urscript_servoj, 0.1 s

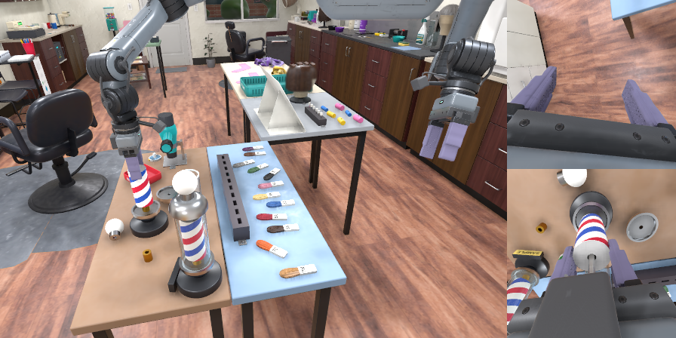R joints 6 74 -31 76 -62 -9 145, 326 -614 201, 0 0 -100, -92 -39 -1, 48. L joints -30 3 -18 139 13 -82 93, 326 137 322, 42 -20 -88, -90 -5 -42, 94. Torso joints 742. Camera 1006 -120 641, -85 -19 -50, -21 98 -2
servoj([0.1020, 1.2970, -0.5343, 1.3222, -1.0890, -0.1587, 2.5353]) # right
rq_move(126) # right
servoj([-0.5198, 0.0594, -0.3148, 2.4333, 0.2220, -1.4333, 1.6234]) # left
rq_move(0) # left
set_torso([0.742])

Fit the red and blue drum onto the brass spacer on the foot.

rq_move(88) # right
servoj([-0.5192, 0.0593, -0.3148, 2.4332, 0.2219, -1.4348, 1.6236]) # left
